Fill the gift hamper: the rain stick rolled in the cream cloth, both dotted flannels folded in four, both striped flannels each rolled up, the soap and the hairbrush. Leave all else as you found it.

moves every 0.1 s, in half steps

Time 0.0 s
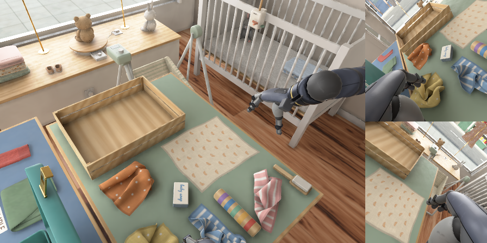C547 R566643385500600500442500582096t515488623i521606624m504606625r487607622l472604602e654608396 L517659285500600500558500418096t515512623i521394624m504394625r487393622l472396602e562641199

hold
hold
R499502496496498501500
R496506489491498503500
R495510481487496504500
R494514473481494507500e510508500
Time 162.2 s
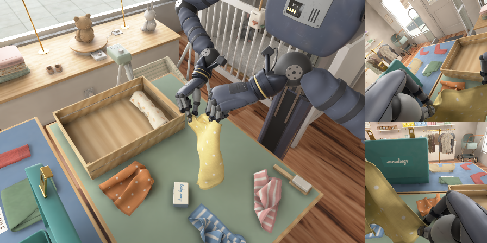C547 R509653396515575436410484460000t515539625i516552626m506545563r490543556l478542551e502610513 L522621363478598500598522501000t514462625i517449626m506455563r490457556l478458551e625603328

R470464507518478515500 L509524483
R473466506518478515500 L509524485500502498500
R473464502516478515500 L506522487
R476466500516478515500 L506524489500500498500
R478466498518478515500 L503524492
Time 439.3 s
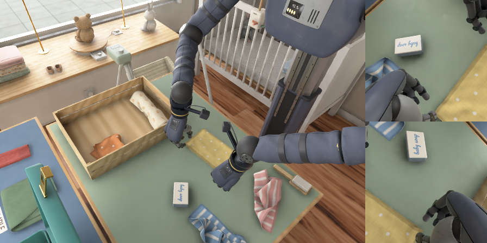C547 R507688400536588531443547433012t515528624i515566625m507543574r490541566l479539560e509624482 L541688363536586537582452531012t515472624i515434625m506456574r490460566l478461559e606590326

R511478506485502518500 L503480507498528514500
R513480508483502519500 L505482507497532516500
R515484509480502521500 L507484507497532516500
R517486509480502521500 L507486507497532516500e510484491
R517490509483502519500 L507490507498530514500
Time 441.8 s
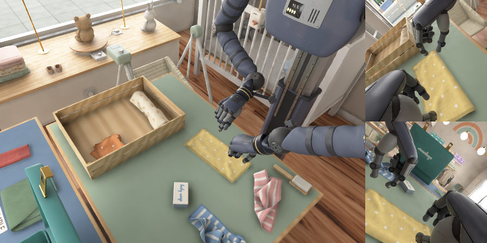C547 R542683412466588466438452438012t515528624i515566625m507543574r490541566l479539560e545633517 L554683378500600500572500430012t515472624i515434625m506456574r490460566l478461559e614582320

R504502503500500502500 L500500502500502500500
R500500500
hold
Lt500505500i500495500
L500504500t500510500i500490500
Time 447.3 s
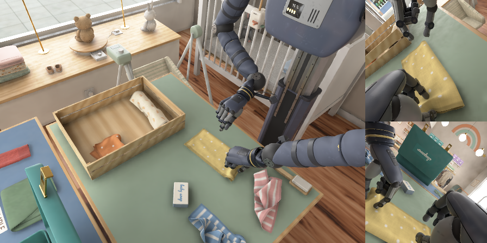C547 R543683413465587465439450438012t515528624i515566625m507543574r490541566l479539560e545633517 L553700379499600501570501429010t515469624i515432626m506456574r490460566l478461559e606591326

Lt500496500
Lt500496500
L505508497t500496500i500499500
Lt500495500
Lt500495500
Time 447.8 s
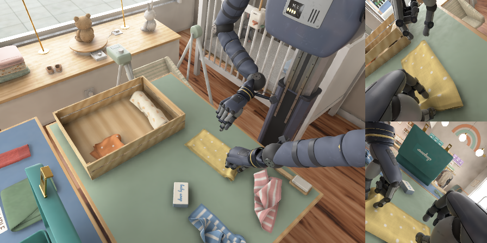C547 R543683413465587465439450438012t515528624i515566625m507543574r490541566l479539560e545633517 L554700378500600500570500429006t515464625i515430625m506456574r490460566l478461559e607591326

Lt500494499
Lt500493499
hold
Lt500495500i500499500
Lt500496500
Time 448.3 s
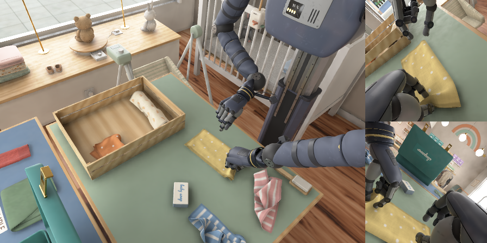C547 R543683413465587465439450438012t515528624i515566625m507543574r490541566l479539560e545633517 L554700378500600500570501429000t515457625i515430625m506456574r490460566l478461559e607591326

hold
Lt500496500
Lt500498499i500502500
Lt500494497i501507499m500500498r500499498l501500499
Lt501488495i502513498m500500497r500500497l501500497
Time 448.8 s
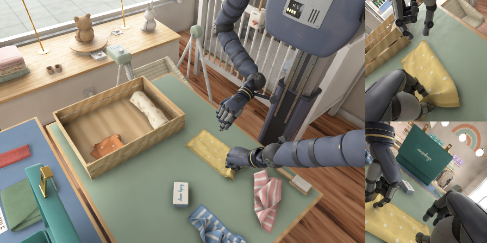C547 R543683413465587465439450438012t515528624i515566625m507543574r490541566l479539560e545633517 L553700378500600500570501429000t515453624i515432625m507456573r490460565l479461559e607591326

Lm500500497
L504508499m500500497r500500497l501499497
Lm500500497r500500497
Lm500500497l500499498
L504510499m500500497r500500497l500500498
Lm500500497l500500498
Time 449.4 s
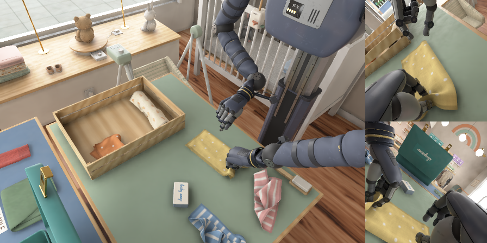C547 R543683413465587465439450438012t515528624i515566625m507543574r490541566l479539560e545633517 L553700378499600501570501429000t515451623i516434625m507456568r490460560l479460554e607591326

Lm500500497r500499497l500499498
Lm500500497l500499498
L505508497m500500497
Lm500499498r500499499l500499499
hold
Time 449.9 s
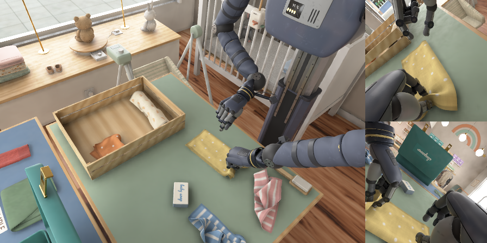C547 R543683413465587465439450438012t515528624i515566625m507543574r490541566l479539560e545633517 L553700378499600501570501429000t515451623i516435625m507455563r490458557l478458551e606591326

L504510499r500499499
Lr500499499
hold
Lr499499499
hold
L507508497
hold
hold
L504510499
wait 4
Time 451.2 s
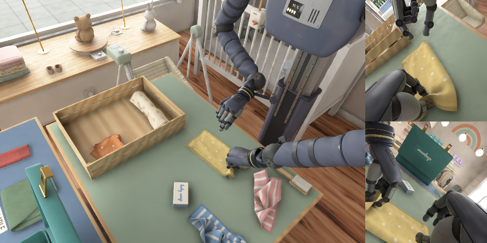C547 R543683413465587465439450438012t515528624i515566625m507543574r490541566l479539560e545633517 L553700378499600501570501429000t515451623i516435625m507455563r489457556l478458551e607591326

R501506496t500504500i500496500
R502512490498500502500
R503520484i500496500
R505526483497500504500t500503500i500496500
R505526483497500504500t500503500i501496500
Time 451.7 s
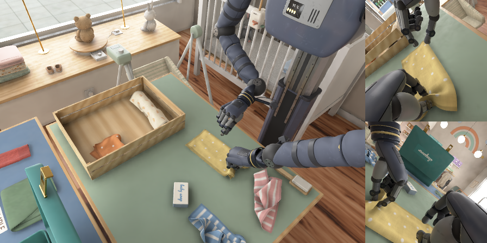C547 R544688409463585463440448439004t515533624i516560625m507543574r490541566l479539560e547635514 L553700378499600501570501429000t515451623i516435625m507455563r489457556l478458551e607591326

R505526483497500504500t500503500i501496500
R503522484498500502500t500503500i501496500
R502516488498500502500t500503500i500496500
R501508494t500503500i500496500
Rt500504500i500496500
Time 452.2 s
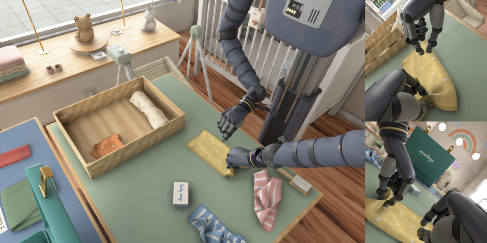C547 R545692407462584462441446440000t515537624i516554625m507543574r490541566l479539560e549637510 L553700378499600501570501429000t515451623i516435625m507455563r489457556l478458551e607591326

Ri501496500
Rt500504500
Rt499504500
Rt500502500
R500502500t500505498i500493498m500500499r500500499l500500499
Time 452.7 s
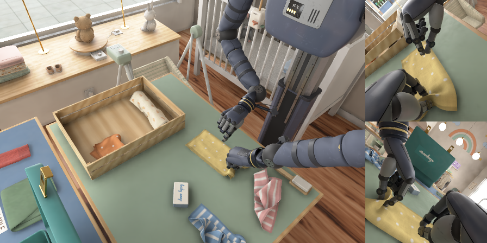C547 R545692407462584462441446440000t515540625i517553626m507543574r490541566l478539560e549637510 L553700378499600501570501429000t515451623i516435625m507455563r489457556l478458551e607591326

R500504498m500500497r500500497l500500497
R500508498i501494498m500500497l501500497
R501510496m500500497r500500497
R501510496m500500497r500501497l500501498
R501510496t500505499i500499500m500500499r500500499
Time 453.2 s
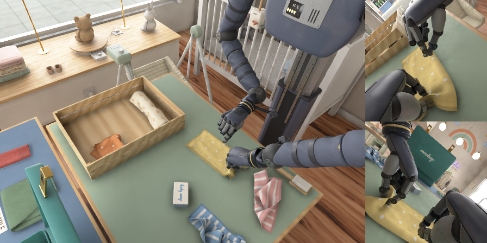C547 R545694406462584462441446440000t515539624i517549625m507543570r490541562l479540556e549637509 L553700378499600501570501429000t515451623i516435625m507455563r489457556l478458551e607591326

R500512498m500500501r500500501l500500501
R500512498
R500512498t501506498i501496498l501500501
R501512496m500500499r500500499l500500499
R501512496t501505499i501497499r500500498
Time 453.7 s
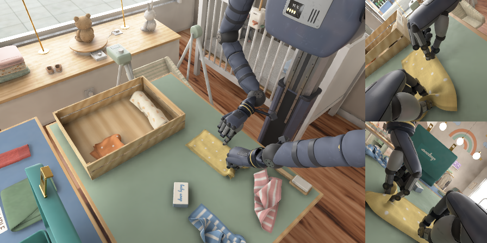C547 R545697406462584462441446440000t515539625i517549625m507543570r490541563l479540557e550638507 L553700378499600501570501429000t515451623i516435625m507455563r489457556l478458551e607591326

R498512498t500503499i500501500m499500500r499500500l501500500
R498510498t501508498i501495498m500500501r500500501l501500500
R500508498t501509498i501494498m500500499r500501499l500500499
R500506498m500500498r500501498l500501498
Ri500494498m500500497r500501497
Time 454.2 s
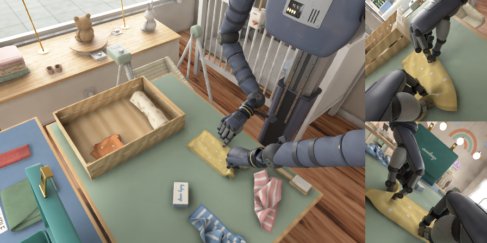C547 R545699405461584461441446440000t514540625i518550625m506543568r490541561l478540555e550638506 L553700378499600501570501429000t515451623i516435625m507455563r489457556l478458551e607591326

Rt501509497i500493497m500501498l500501498
hold
Rm500500499
R500502500 L500500500500500500500t502489496i501511497
L502500500498500498500t502486494i502514495
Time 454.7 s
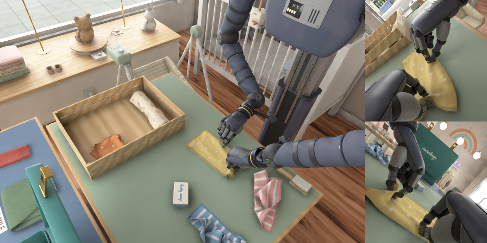C547 R545699405462584462441446440000t514541624i517551625m506544566r490542559l478541553e550638506 L553700378499600501570501429000t515450623i516435625m507455563r489457556l478458551e607591326

L502496500t502486494i502514495
L501486504498498498500t502486494
L499478506
L497472508
L492470509498500500500
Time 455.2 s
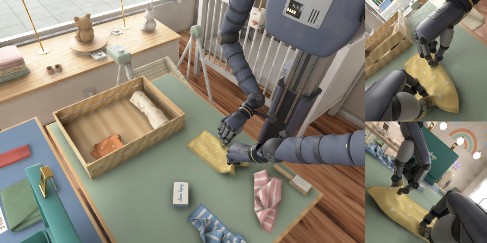C547 R546699405462584462441446440000t514541624i517551625m506544566r490542559l478541553e550638506 L553695380500600500571499430000t515450623i516435624m507455563r489457556l478458551e611591324

L488472510
L488474514
L484474514
L483476515
L483478517500500498500
